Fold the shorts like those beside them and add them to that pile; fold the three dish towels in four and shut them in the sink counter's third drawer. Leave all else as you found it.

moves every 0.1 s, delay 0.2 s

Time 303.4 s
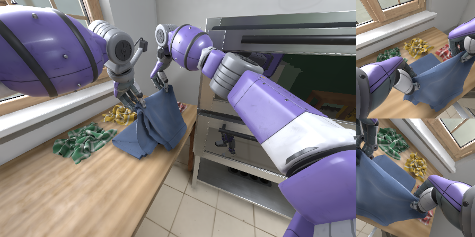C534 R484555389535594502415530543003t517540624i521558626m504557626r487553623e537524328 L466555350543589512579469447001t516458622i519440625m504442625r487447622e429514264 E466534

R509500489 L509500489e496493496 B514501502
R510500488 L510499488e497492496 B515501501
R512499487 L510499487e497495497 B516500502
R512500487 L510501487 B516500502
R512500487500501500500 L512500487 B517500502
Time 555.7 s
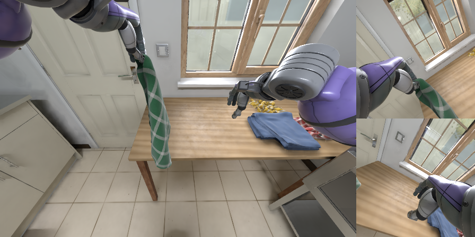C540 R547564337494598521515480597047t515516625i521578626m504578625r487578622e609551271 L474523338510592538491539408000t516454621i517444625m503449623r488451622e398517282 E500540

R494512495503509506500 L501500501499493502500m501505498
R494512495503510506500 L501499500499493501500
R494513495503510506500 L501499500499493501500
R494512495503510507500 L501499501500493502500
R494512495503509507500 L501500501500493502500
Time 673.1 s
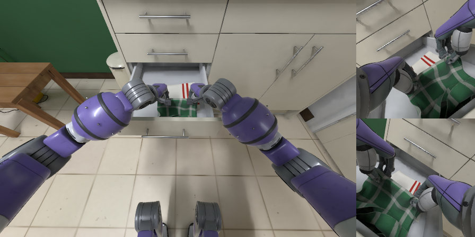C557 R515610343486598512487487598000t521545622i520560626m504555624r487553622e578586263 L484610343514598512486513402000t516456622i521441625m504442625r487446622e414578269 E500557

R500508514 L500507514
R500507514 L500507514
R500507514 L500507514
R500508514 L500507514
R500507514 L499507514
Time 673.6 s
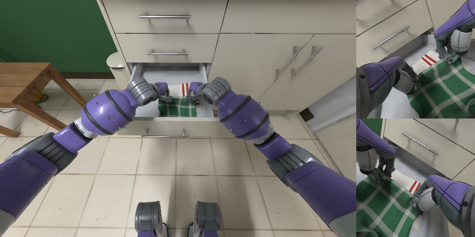C557 R515614351486598512487487598000t521545622i520560626m504555624r487553622e575585266 L484614350514598512486513402000t516456622i521441625m504442625r487446622e417578271 E500557

R500505515 L500506516e505495508
R501503517 L500504517e506494510
R501503518 L500502517e508495509
R500503518 L500503517
R500503517 L500503518
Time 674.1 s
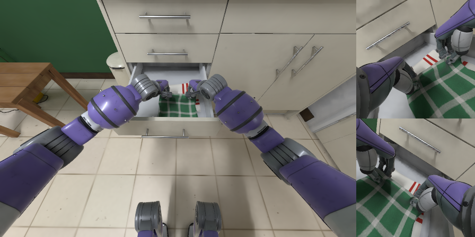C557 R515617360486598512487487598000t521545622i520560626m504555624r487553622e571583271 L484617360514598512486513402000t516456622i521441625m504442625r487446622e421576276 E500557

R501503517 L500503518
R500502517 L500502517
R500502517 L499503517500500500500
R500503517500500500500 L500502517
R500503516 L500503515499500500500
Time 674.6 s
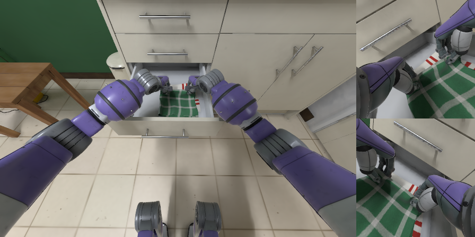C557 R515619369486598512487487598000t521545622i520560626m504555624r487553622e566580276 L484619368514598511486513402000t516456622i521441625m504442625r487446622e427574280 E500557

R501503515499500500500 L500503515
R500503515499500500500 L500503515499500500500
R500503516 L500503516
R500503515499500500500 L500503515499500501500
R501503515 L500503515
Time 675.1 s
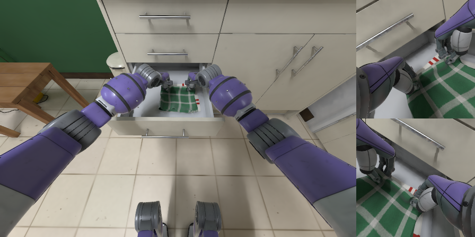C557 R515621377486599510487488598000t521545622i520560626m504555624r487553622e560576282 L484621376514599509486511402000t516456622i521441625m504442625r487446622e433571285 E500557

R500503514499500499500 L500503514
R500502509 L500502510500500500500
hold
R501500500
hold
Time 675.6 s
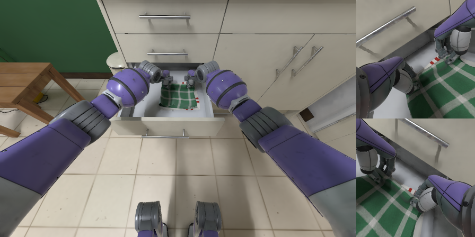C557 R515622382487599508486490599000t521545622i520560626m504555624r487553622e555572286 L484622382513599508486510402000t516456622i521441625m504442625r487446622e439568288 E500557

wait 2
R500500501t497518491i500482493m500495497 Lt502481491i500516494m500508497
R500500502t496506497i500489496m500499499r500503500 L499500501t501492497i500509497m500504498r500497500
R500500502501500501500t494492502i501498499m500504501r500507500 L499500502t500506501i500501499m500499499r500493500
R500500502t494488503i501500500m500504501 L500500503501500500500t499510502i499499500m500498500
R500500502501500500500t493483503i501506500m500509501r501508500 Lt499516502i500493500m500493500r501491500
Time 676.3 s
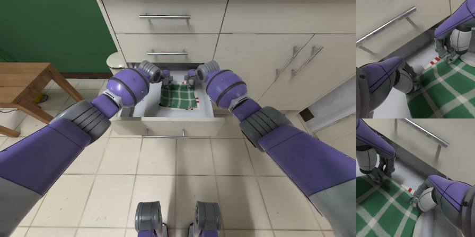C557 R515622383486599509487489598003t519541623i521559625m504558625r487557622e555571286 L484622383513599509486510402003t516459623i521442625m504441625r487442622e439568289 E500557

R500499502t497491501i500503500m500503500r500503500 L500500502501500500500t499510502i500496501m500497501r501497500
R500500502501500500500t499492500i500506500m500506500r500507500 Lt500509500i500493500m500493500r500493500
R500500502t501499500i500501500m500501500r500502500 L500499502t500501500i500498500m500498500r500498500
R499500502501500500500t501495500i500506500m500506500r500507500 L501499502501500500500t500506500i500493500m500493500r500493500
R499499502t500499500i500502500m500502500r500502500 L501499502t500501500i500498500m500498500r500498500
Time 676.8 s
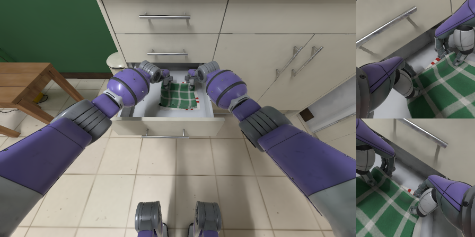C557 R515622384486599510487488598023t515528624i521565625m504565625r487565622e555571287 L484622384513599510486512402023t515473624i521434625m504434625r487434622e440567289 E500557

R500499502501500500500t500493500i500507500m500507500r500507500 L500500501501500499500t500507500i500493500m500493500r500493500
R500500502t500498500i500502500m500502500r500502500 L499500502t500501500i500499500m500499500r500499500
R500500504502500500500t500494500i500506500m500506500r500506500 L499500504502500500500t500507500i500494500m500494500r500494500
R500500506503500500500t500499500i500501500m500501500r500502500 L500499506503500500500t500502500i500498500m500499500r500498500
R500500507504500501500t500494500i500505500m500505500r500506500 L500500507504500500500t500505500i500495500m500495500r500495500
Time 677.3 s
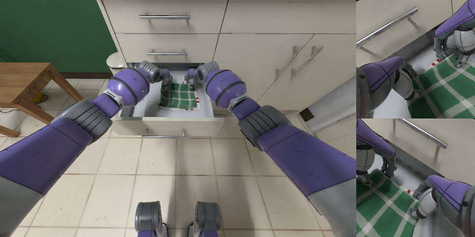C557 R515621386486598513487485598036t515522625i521572625m504572625r487573622e554571287 L484621385514598513486515402037t515479625i521427625m504427625r488427622e440567289 E500557

R500500507504500501500t500498500i500501500m500501500r500501500 L500500507504500500500t500502500i500499500m500499500r500499500
R501500507504500500500t500496500i500504500m500504500r500504500 L500500507504500499500t500503500i500497500m500497500r500497500
R501500507503501500500t500499500i500502500m500502500r500501500 L500500507503500499500
R500500506503501501500t500497500i500503500m500503500r500503500 L500500507503500500500t500502500i500498500m500498500r500498500
R499498506504500501500 L500498507504500500500
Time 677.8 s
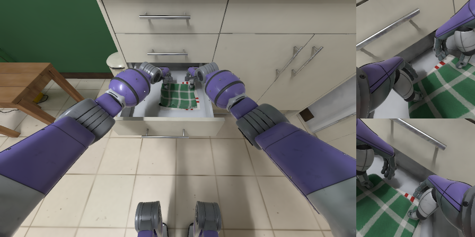C557 R515621390486597519487479597043t515518625i521576625m504576626r487577622e552570288 L484621389515597518486520403044t514483624i521424625m504424625r487423622e443567289 E500557

R500493504 L500493504
R500486502 L500486501
R500482501 L500482500
R501481498 L499482498
R504478488499500500500e522505494 L497479488499500500500e477500496
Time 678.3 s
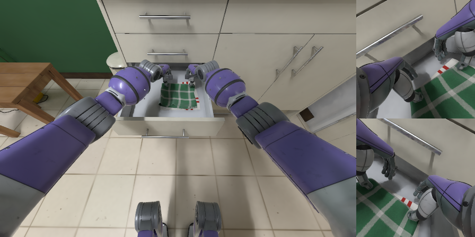C557 R515616391485596522487476596047t515516625i521578625m504578626r487578622e553569288 L484616391515596522486524404046t514484624i521423625m504423626r487422622e442566290 E500557

R508475476 L492475477
R509474470498500499500 L490473470498500500500
R510473468 L490472468
R509473469498500500500 L491473469498500500500
R510473469497500500500t500501500i500499500m500499500r500499500 L490474469497500500500
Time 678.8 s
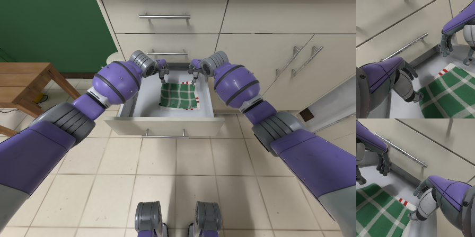C557 R519602378486597521487477597047t515516625i521578625m504578626r487578622e567573282 L480602378514597520486522403046t514484624i521423625m504423626r487422622e426567285 E500557

R512474469 L488474469
R514475468498499500500t501502500 L485475468t501499500i500501500m500501500r500501500e471492488
R516475467498499500500t500501500 L484475468498500500500
R516475467r500499500e527494489 L483474468
R516475467498500500500i500499500m500499500 L483475467498501500500t500499500i500501500m500501500
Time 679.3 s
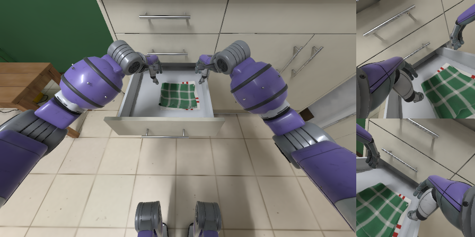C557 R525589363486597519487480597045t515517625i521577625m504577626r487578622e579574276 L474590363514597518487520403045t515483624i521423625m504423625r487423622e411565278 E500557

R516475467497500500500r500498500 L483475467497501500500r500501500
R516475468t501505499i500497499m500498499 L484475468t500495500i500503500m500502500
R515477471t500501500i500499500m500499500 L485477470498500500500t500499500i500501500m500501500
R510485481498500500500 L490486481
L497495493
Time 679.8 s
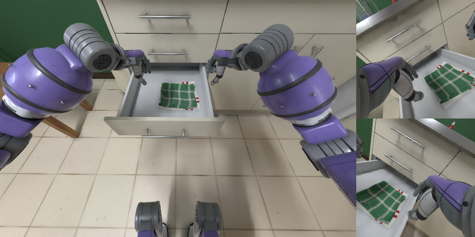C557 R533576346486598517487481597040t515520624i521574625m504575625r487576622e592570269 L465576346515598516486518403040t515480625i521426625m504425625r488424622e398560271 E500557

hold
R500501500
R500500499
hold
R500499500 L500499501
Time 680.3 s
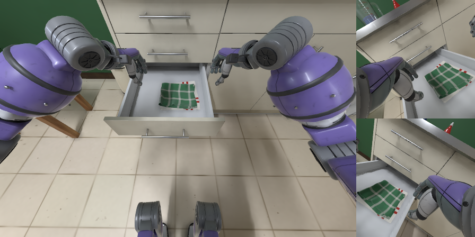C557 R534575344486598515487483598042t515518624i521575625m504575625r487576622e593570269 L464575344515598515486517402041t515481624i521425625m504425625r488424622e397559270 E500557

R500495500e499496499 L500495500e502497500
R500490500e497493498 L500491500e504495498
R500486500e496489496 L499486500e505491496
R500484500e496485495 L499483500e505487496
R500479500501500500500e496481495 L500479500e506484496
R500475500e495478496 L501476499e506482497
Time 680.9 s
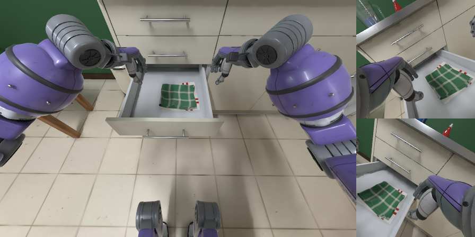C557 R534575346486598515487483598042t515518624i521575625m504575625r487576622e591570270 L464575346515598515486517402041t515481624i521425625m504425625r488424622e399560271 E500557

R500472500e495476498 L500472499e506480497
R500475500e495477497 L500475500e505480497
R500478500e496478496 L500479501501500501500e504480496
R500481500e497479495 L500481500e504481495
R500478500e497477496 L500478500e504480496
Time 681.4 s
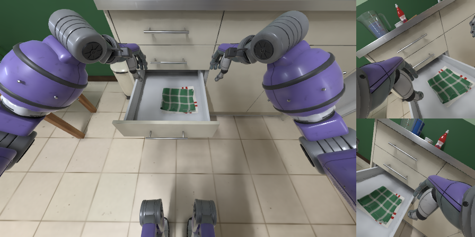C557 R534574350486598516487482598042t515518624i521575625m504575625r487576622e589572273 L464574350514598515486517403041t515481624i521425625m504425625r488424622e402564273 E500557

R500479500e497478496 L500479500e504480496
R500479500e497478496 L500479500e504479496
R499479500e497478496 L500479500e504479497
R500477500e497478497 L500477500e504479497
R500477500e497478498 L500477500e504479498
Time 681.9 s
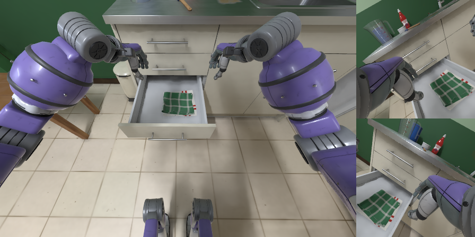C557 R534575354486598516487482598042t515518624i521575625m504575625r487576622e587571274 L464576353514598516486518403041t515481624i521425625m504425625r488424622e404564275 E500557

R500479500e498479498 L500480500e503480498
R500481500e498480498 L500481501e503481498
R500481500e498480497 L500480501e503481498
R500479500e497480498 L500479500e503481498
R500479501e497480499 L500480500e503481498
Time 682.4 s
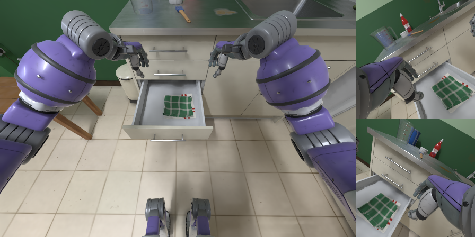C557 R534576357486598516487482598042t515518624i521575625m504575625r487576622e586572276 L464576357514598516486518403041t515481624i521425625m504425625r488424622e406566277 E500557

R500479501e498480499 L500479500e503481499
R500480500e498481498 L500480500e503482499
R500480500e498480499 L500479500e503481499
R500479500e498480499 L500479500e503481499
R500480500e498481499 L500480500e503482499
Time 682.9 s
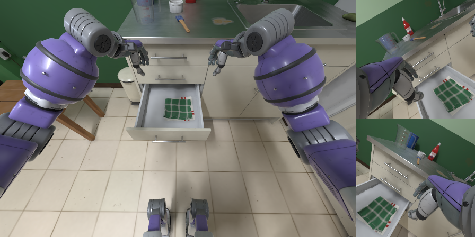C557 R534575359486598516487482598042t515518624i521575625m504575625r487576622e584571278 L464575359514598516486518403041t515481624i521425625m504425625r488424622e408565279 E500557

R500480500e498481499 L500480500e503482499
R500481500e498481498 L500481500e503482498
R500479500e498479498 L500479500e503481498
R500479500e497479498 L500479500e503480498
R500478500e497478498 L500478500e504479498
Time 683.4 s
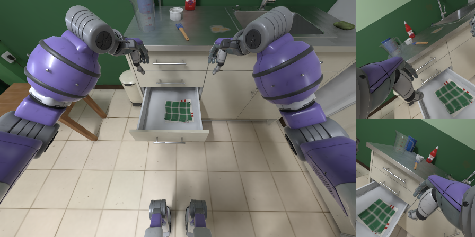C557 R534575362486598516487482598042t515518624i521575625m504575625r487576622e583571280 L464575361514598516486518403041t515481624i521425625m504425625r488424622e409566280 E500557

R500479500e497478497 L500480500e504480497
R500482500e497479496 L500483500e504481496
R500489500e497484495 L500489500499500500500e504485496
R500493500e497490497 L500492500e504491497
Re497497498 Le503498499
